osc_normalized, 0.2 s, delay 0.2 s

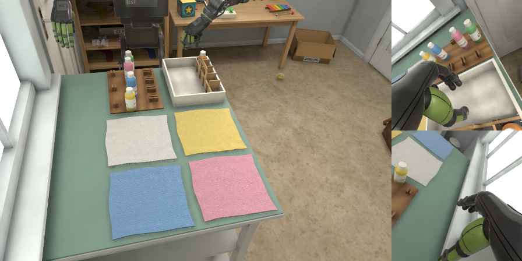R 500 -297 1062, 0 0 -100, 100 0 0, 96, tips 15 -12 123, 21 106 124, 4 106 125, -13 107 122, -28 104 102. L 436 208 976, 0 0 -100, -24 97 0, 40, tips 15 -20 124, 23 -74 125, 6 -75 125, -10 -40 66, -21 -40 60. Base. Camera 1691 -54 1682, -69 18 -70, 18 98 7

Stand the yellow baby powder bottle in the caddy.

[-0.002, -0.001, 0.001, 0.000, 0.000, 0.000, -1.00, 0.000, 0.000, 0.000, 0.000, 0.000, 0.000, 0.000, 0.000, 0.000, 0.000, 0.000, 0.000, 0.000, 0.000, 0.000, 0.139, -0.178, 0.003, -0.003, 0.002, 0.105, 0.13, 0.000, 0.000, 0.000, 0.000, -0.006, 0.000, 0.000, 0.000, 0.000, 0.000, 0.000, 0.000, 0.000, 0.000, 0.000, 0.000, 0.000, 0.000]
